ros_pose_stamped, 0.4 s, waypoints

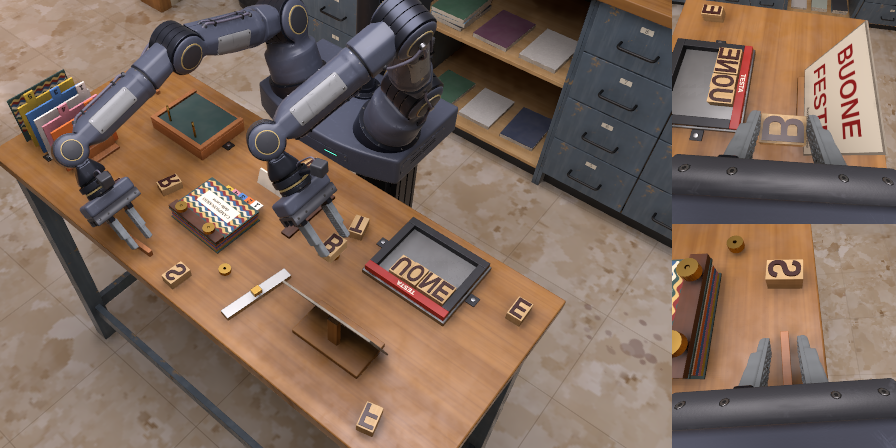R 682 -42 38, -3 67 -74, 100 4 0, 28. L 503 341 169, 0 68 -73, 100 1 1, 49. Base. Camera 1085 835 1143, -49 -41 -77, -64 77 0
right_pose: {position: {x: 0.6819, y: -0.0416, z: 0.0379}, orientation: {x: -0.648, y: -0.671, z: -0.249, w: 0.260}}
right_gripper: {position: 0.0276}
left_pose: {position: {x: 0.5029, y: 0.3407, z: 0.1691}, orientation: {x: -0.652, y: -0.663, z: -0.260, w: 0.258}}
left_gripper: {position: 0.0487}
base: {forward: 0.0000, left: 0.0000, turn_left: 0.000}

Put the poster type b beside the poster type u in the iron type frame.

right_pose: {position: {x: 0.6819, y: -0.0414, z: 0.0380}, orientation: {x: -0.648, y: -0.671, z: -0.250, w: 0.260}}
left_pose: {position: {x: 0.4029, y: 0.3780, z: 0.0937}, orientation: {x: -0.658, y: -0.660, z: -0.256, w: 0.258}}
left_gripper: {position: 0.0406}
base: {forward: 0.0000, left: -0.0001, turn_left: 0.000}
